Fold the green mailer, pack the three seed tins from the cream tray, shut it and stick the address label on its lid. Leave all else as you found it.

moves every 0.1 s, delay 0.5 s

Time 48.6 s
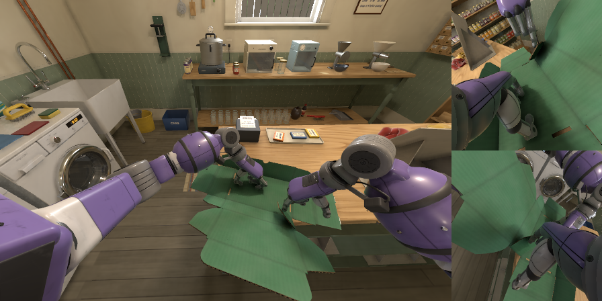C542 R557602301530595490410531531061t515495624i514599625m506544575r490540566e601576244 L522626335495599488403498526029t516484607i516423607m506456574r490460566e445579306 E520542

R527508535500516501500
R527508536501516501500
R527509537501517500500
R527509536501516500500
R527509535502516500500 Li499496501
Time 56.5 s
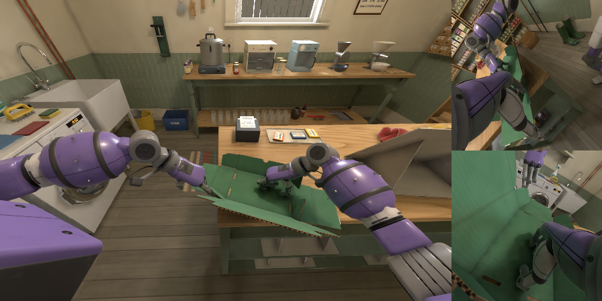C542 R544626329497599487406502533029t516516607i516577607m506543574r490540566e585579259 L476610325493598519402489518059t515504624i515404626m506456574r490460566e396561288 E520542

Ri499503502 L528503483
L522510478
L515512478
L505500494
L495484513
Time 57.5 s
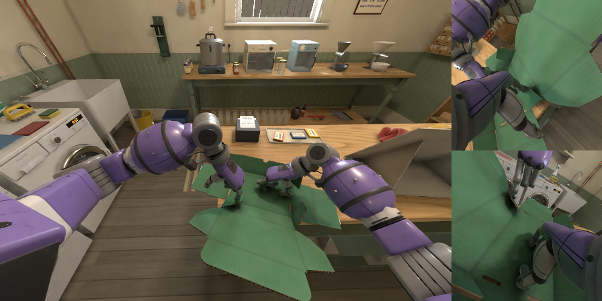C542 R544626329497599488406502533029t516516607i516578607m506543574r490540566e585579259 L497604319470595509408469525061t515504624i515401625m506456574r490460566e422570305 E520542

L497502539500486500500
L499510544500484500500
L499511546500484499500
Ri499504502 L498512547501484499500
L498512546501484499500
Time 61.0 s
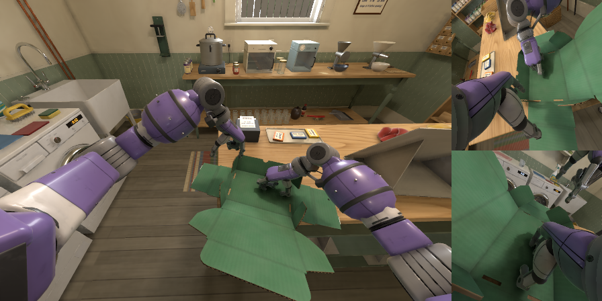C542 R544626329497599487406501533029t516516607i516578607m506543574r490540566e585579259 L500591346473596495406472480060t515504624i515401625m506456574r490460566e432564311 E520542

hold
L500502502
hold
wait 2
L490506505500506492500t500493500i500507500
L480511509500513485500t500490498i500513494
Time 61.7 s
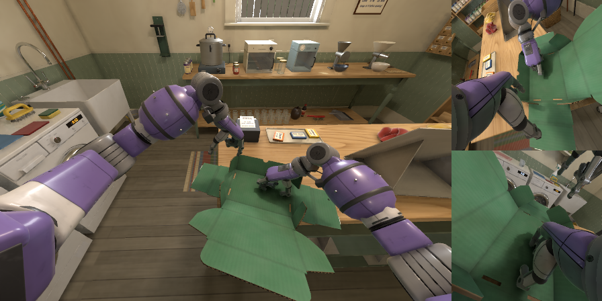C542 R544626329497599487406501533029t516516607i516578607m506543574r490540566e585579259 L500590346473596494406472480060t515504624i515401625m506456574r490460566e431564312 E520542

L475514510500516482500t500487492i500513491
L475514511500516481500t500487484i501512484
L476515511499514481500t500490485i500504493
L475518511499513481500t500496492i501504493
L474522511499511480500i500501500
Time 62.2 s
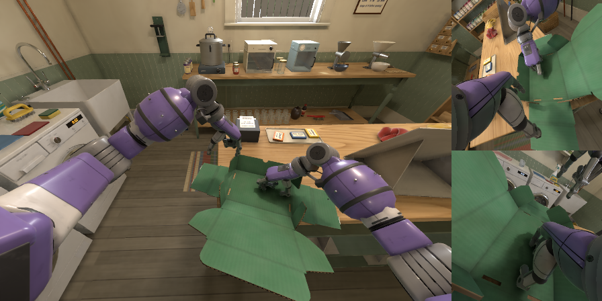C542 R544626329497599488406501533029t516516607i516578607m506543574r490540566e585579259 L497592347480598496403480486055t515501624i515406625m506456574r490460566e429564310 E520542

L473526511498508479500t500496500i501506498m500500498r500500498
L475535510497504479500t500499500i500501500m500500499r500500499
L480545508497501480500t500496499i500503499m500500499r500500499
L488552505497500484500t501494498i501505498m500500497r500500497
Rt498500500 L495551503498500489500t501493498i501506498
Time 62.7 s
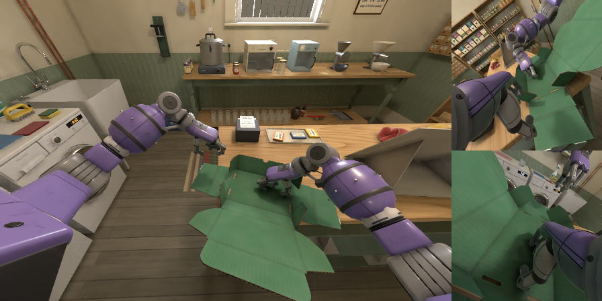C542 R544626329497599488406502533029t516516607i516578607m506543574r490540566e585579259 L483601353519598496403520515031t516485609i516421610m506456574r490460566e416571300 E520542

L499532501499500495500t500503499i500497498m500500502r500500502
Lr500500503
Lm500500503
Rt498499501
L501501501500500500500
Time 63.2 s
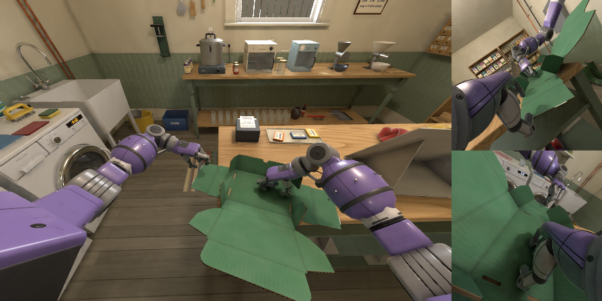C542 R544626329497599488406502533029t516516607i516578607m506543574r490540566e585579259 L475622356550586490415551516023t516480607i516426609m506456572r490460564e422579297 E520542

L506501499
L512501497
L515501497
L515500497e497503496
L511495497e494501496
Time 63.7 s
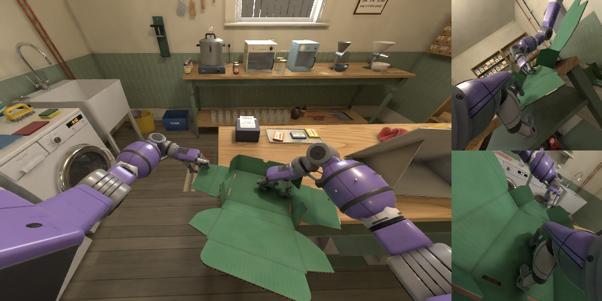C542 R544626329497599488406501533029t516516607i516578607m506543574r490540566e585579259 L475627355552585490417553516029t516484607i516422607m506456574r490460566e426580299 E520542

L507488498500500501500
L507477498501500504500
L508468496501500508500
L511464493502500512500
L516466491503500514500
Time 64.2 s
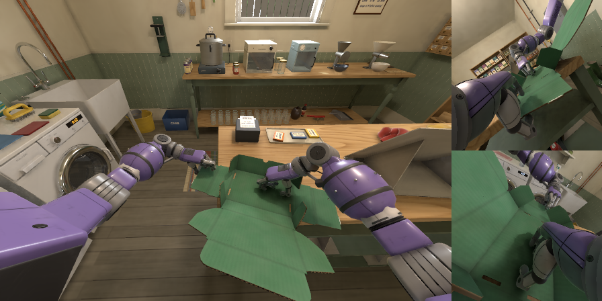C542 R544626329497599487405502533029t516516607i516578607m506543574r490540566e585579259 L482626353552585490417553516030t516484607i516422607m506456574r490460566e426582297 E520542

L521469491503500515500t501500500
Rt498500500 L525471491503500516500
L529476490502500515500
L533479490502500513500
L537485490502500510500
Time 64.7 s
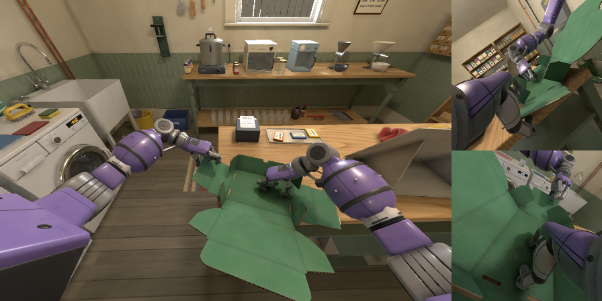C542 R544626329497599487405502533029t516516607i516578607m506543574r490540566e585579259 L486611350538592493410539518030t515484607i516422607m506456574r490460566e419579295 E520542

L537490490502500508500t500499499
L537495490501500506500
L537499490501500504500
L537503489
L534505490
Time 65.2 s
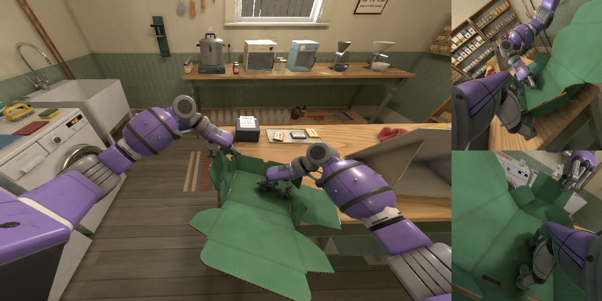C542 R544626329497599487405501533029t516516607i516578607m506543574r490540566e585579259 L501598345512599498403512519030t516485607i516422607m506456574r490460566e422572303 E520542

Rt498499500i499503502 L520504495
L505501500
L482498507
L463496513e472492497
L455498516
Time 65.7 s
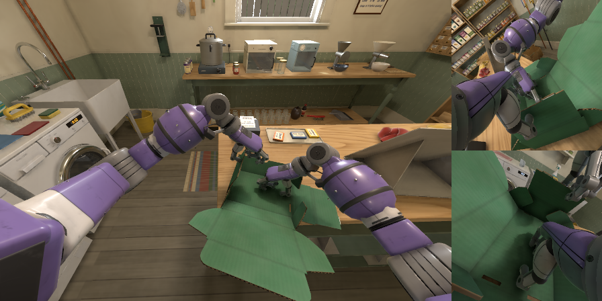C542 R544626329497599488405501533029t516516607i516578607m506543574r490540566e585579259 L522597338503600500402503519029t516484607i516422607m506456574r490460566e439572309 E520542

L455501515499500500500
L455507515
L457509515499500499500t500501500
L461500514499500498500
L467491511500500498500
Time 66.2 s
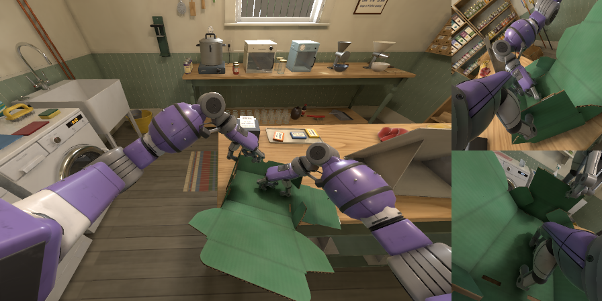C542 R544626329497599488405501533029t516516607i516578607m506543574r490540566e585579259 L514595341504600500402504519029t516483607i516422607m506456574r490460566e434571309 E520542

L482493506500500499500
L495498503
Rt498500500
hold
R500505499 L503499500
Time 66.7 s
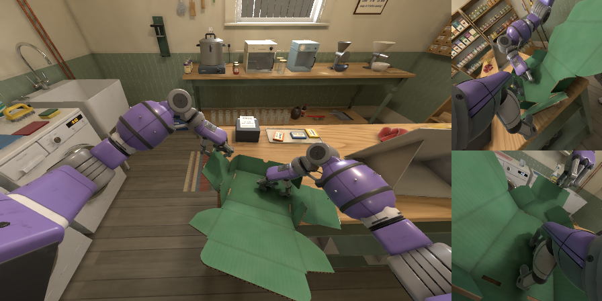C542 R544626329497599488405502533029t516516607i516578607m506543574r490540566e585579259 L490596348506600499402506519029t516484607i516422607m506456574r490460566e420569304 E520542

R500484499 L513491492500502502500
R501460499 L524483483500503503500
R506444499501500501500t501500500i500499499 L532485478501503503500
R514446495502501501500t502500500i501497498 L536494477501503503500
R530458491505501502500 L538500478500502502500
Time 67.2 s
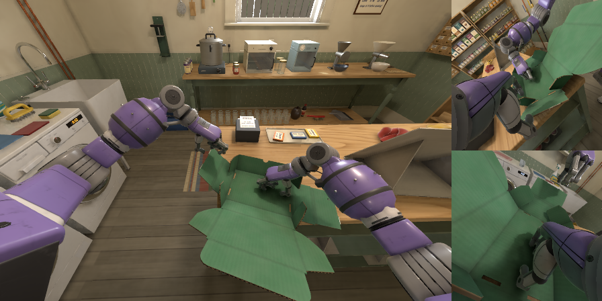C542 R544626329497599487405502533029t516516607i516578608m506543574r490540566e585579259 L487595349507600499402507519030t516484607i516422607m506456574r490460566e417567303 E520542

R545474488508501503500 L536505478500502501500
R553485487508502504500 L530511475500502501500
R556492487508503505500 L523517471500501501500
R556502491507503506500 L514523469
R557513494506503509500 L508528467
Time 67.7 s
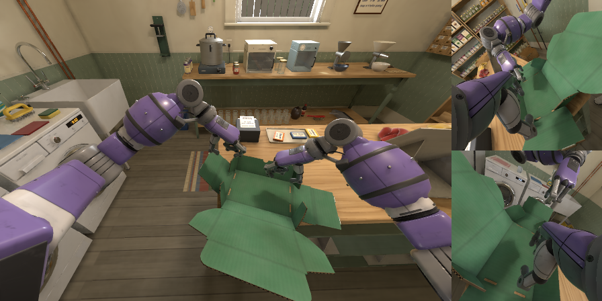C542 R548603327496599490406500533030t515516607i516579608m506543575r490540566e591573259 L503589339502600500403501524030t516484607i516422607m506456574r490460566e424567306 E520542

R548525494506502515500 L502529470
R541533493508501519500 L500531471
R528538494508500519500 L497529475e487511486
R517540496507500518500 L495527480
R508534498506500514500 L495522486
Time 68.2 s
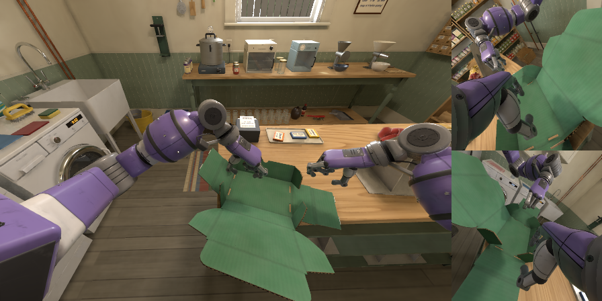C542 R578598322486599506408485537029t516516607i516578607m506543575r490540566e604571244 L516598324500600500403500526030t516484607i516422607m506456574r490460566e431573306 E520542

R503519499 L497512493
L499503498
hold
R500501500500500500500
hold
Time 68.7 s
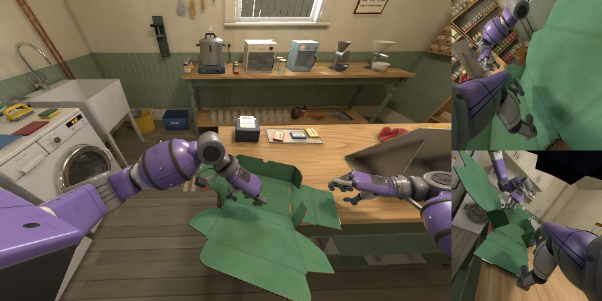C542 R593616320454586519420450533029t516516607i516578607m506543575r490540566e601576243 L515613310500600500403500526030t516484607i516422607m506456574r490460566e425580298 E520542

hold
hold
hold
R499500499
L500500499
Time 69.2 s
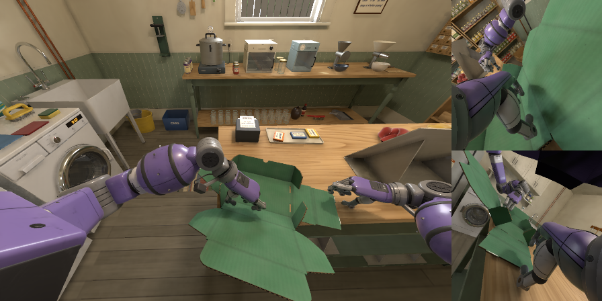C542 R594619320451585521422447532029t516516607i516578607m506543575r490540566e600576246 L514615309500600500403500526030t516484607i516422607m506456574r490460566e423581296 E520542

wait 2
R500501500 L499505497
R500502500 L498509493
R499503500 L498511491
R499503500 L498511492
R499503500 L498512493
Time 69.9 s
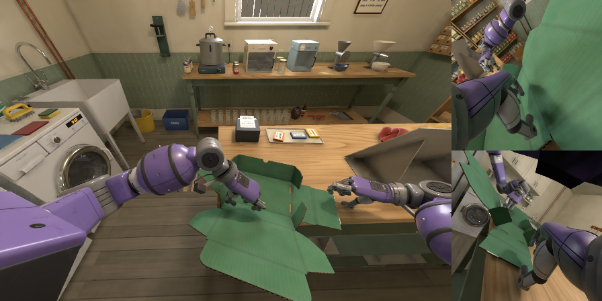C542 R593618319451585521422447532029t516516607i516578607m506543575r490540566e600576245 L514615309500600500403500526030t516484607i516422607m506456574r490460566e423581296 E520542

R498503500 L498511493
R492502502 L498507495
R486500504
R484500505
R485500505e499504495 L501499502
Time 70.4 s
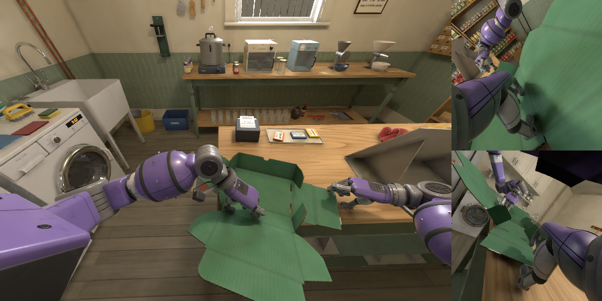C542 R593619319451585521422447532029t516516607i516578607m506543575r490540566e599576246 L514619305500600500403500526030t516484607i516422607m506456574r490460566e422583293 E520542

R491500503 L505490514499500501500
L509481528498500501500
R500501500 L512485538496500501500
L513494543495500502500
L514499544495500502500
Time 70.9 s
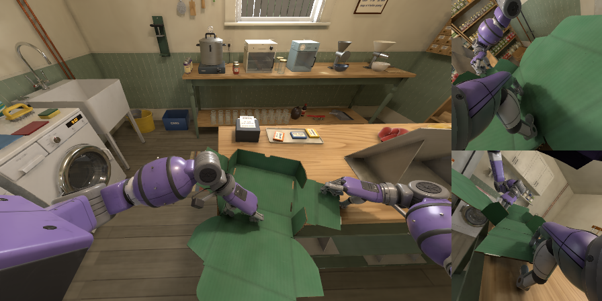C542 R588620321451585521422447532029t516516607i516578607m506543575r490540566e598579244 L513622303500600500403500526030t516484607i516422607m506456574r490460566e420584292 E520542

L514502543495500502500
L511513534496500502500
L507524524497500502500
L503523513
L501515504
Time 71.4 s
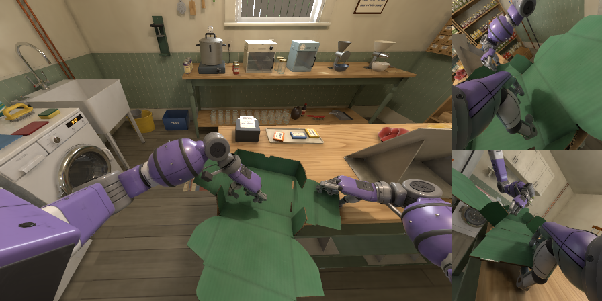C542 R586620321451585521422447532029t516516607i516578607m506543575r490540566e598579243 L517616319498600494403499526030t516484607i516422607m506456574r490460566e430581300 E520542

L500511500
R499497500499500499500 L499511500
R495486500497500494500
R490474499495500489500 L499508499
R484468500494500486500 Li500500501
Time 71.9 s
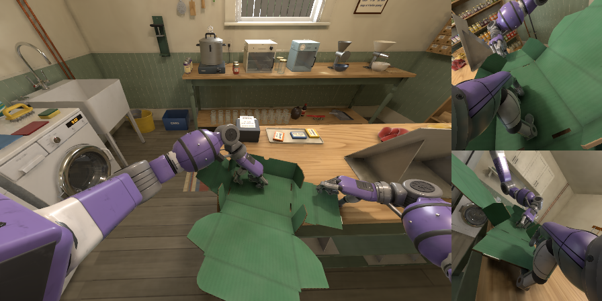C542 R586620321451585521422447532029t516516607i516578607m506543575r490540566e598579243 L522625335495599486404498526030t516484607i516422607m506456574r490460566e445579305 E520542

R479468503494500486500 Lt498501500
R475471505494500486500
R473473507494501486500
R470477509495501488500
R468481511495500489500 Li499500501
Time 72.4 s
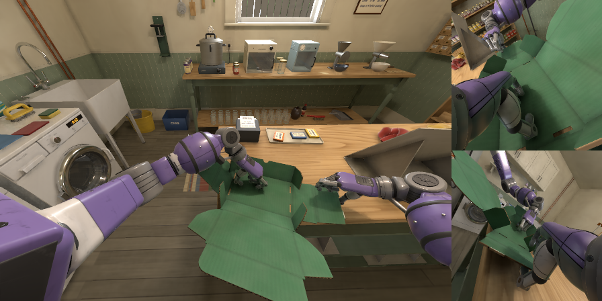C542 R584615321459589518417455534030t516516607i516578607m506543575r490540566e601579240 L523626335495599488404498526029t517483607i516422607m506456574r490460566e446580305 E520542

R467487511496500491500 Lt497501500
R466491512497500494500t501501500 Lt497501501
R465496512498500496500
R465500512499500497500
R465503512t500501499 Li499499501
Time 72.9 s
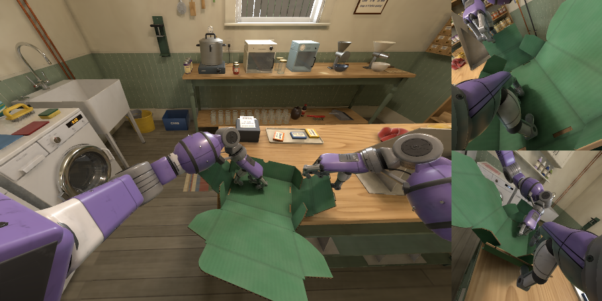C542 R569599324487599506409485539030t516516607i516578607m506543575r490540566e603572246 L523626335495599488403498526029t517484607i516422607m506456574r490460566e446580305 E520542

R468504511
R480503507500500500500
R496501502
R519497495 Lt496501500
R538495490e521493483
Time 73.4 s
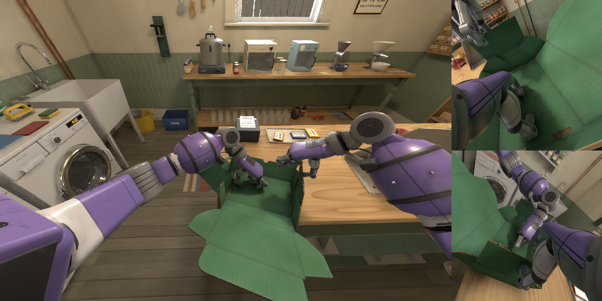C542 R552596329497600502408496539029t516516607i516578607m506543575r490540566e596571255 L523626335495599488403498526029t517484607i516423607m506456574r490460566e446580305 E520542

R546497487t500499500
R546501487 Li499499502
R544507487t499499500
R543508488500500501500
R540500489501500502500 Li499498501
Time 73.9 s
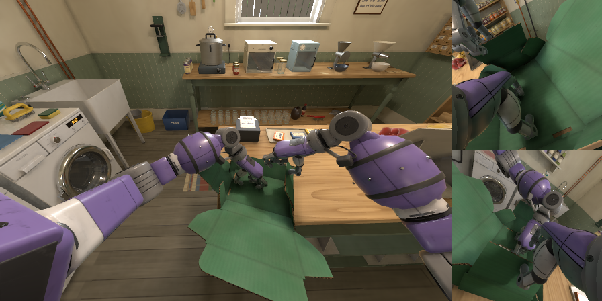C542 R547596331497600502408497539028t516517606i516578607m506543575r490540566e594572258 L523626335495599488403498526029t517484607i516422607m506456574r490460566e446580305 E520542

R533491491501500502500 L499505500
R519491495500500501500 L499486500
R505494500 L499463500
R501495500 L498447500t502500500
R500496499 L495447498501499500500i500501499
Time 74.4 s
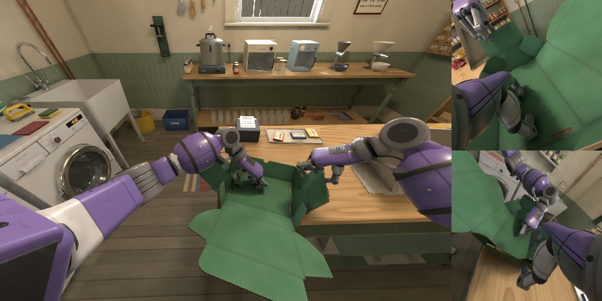C542 R571597323496600502408495539029t516516607i516578607m506543575r490540566e604569246 L523626335495599488403498526029t516484607i516423608m506456574r490460566e446580305 E520542

R500497500 L488450495503498499500t503499500
R500497501 L480451492505497498500e472484503
R499497500 L472456489507496497500
R499496500 L469460488508496497500
L480478492504498498500
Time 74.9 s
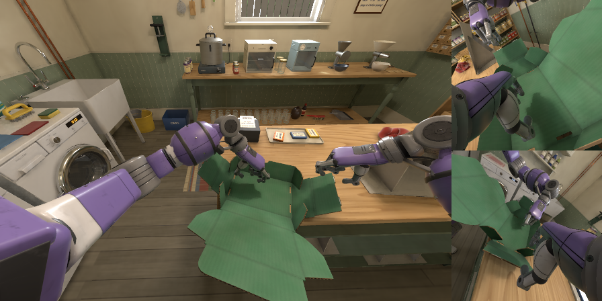C542 R580593320494600503408493539029t515516607i516578607m506543575r490540566e607567242 L522612334495599488403498526031t513485607i516421609m506456574r490460566e444575307 E520542

hold
L501501500499500500500
hold
R500500499
R499500497 L499501498 B502500500
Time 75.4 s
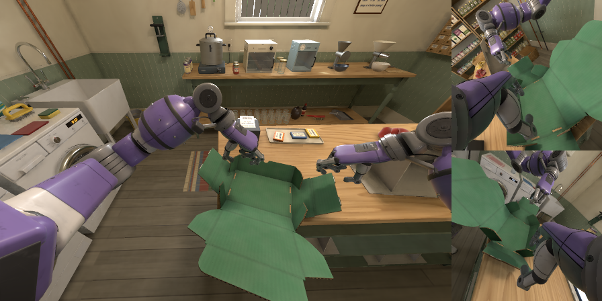C542 R580591320494600503408493539029t515516607i516578607m506543575r490540566e608566243 L511586330499600499402499520029t516484607i516422608m506456574r490460566e429567308 E520542

R498501495 L498501496 B504500500
R498501494 L498501494 B507500500
R497500492 L497500491 B510500500
R496500490 L496500490 B512500500
R496501488 L495501489 B513500500
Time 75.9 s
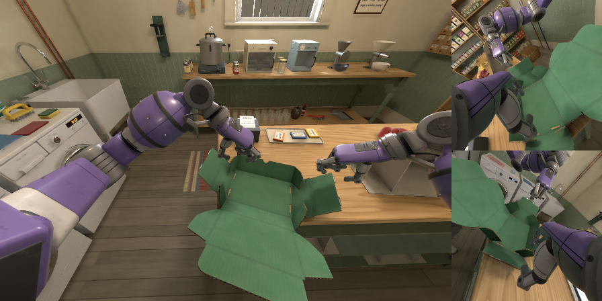C542 R580591320494600503408493539029t515516607i516578607m506543575r490540566e607566243 L509584330500600500402500519029t516484607i516422608m506456574r490460566e427567308 E520542

R495501487 L495501487 B514500500
R495500487 L495500487 B514500500
R496500488 L496500488 B514500500
R496501488 L496500488 B513500500
R496500491 L496500491 B510500500
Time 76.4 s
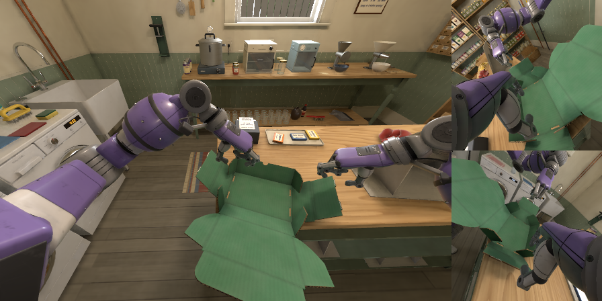C542 R579591316494600503408493539029t515516607i516578607m506543575r490540566e610567238 L507584325500600500402500519029t516484607i516422608m506456574r490460566e423567306 E520542

R496500493 L497500493 B508500500
R498500494 L498500494 B505500500
hold
R500500499
hold
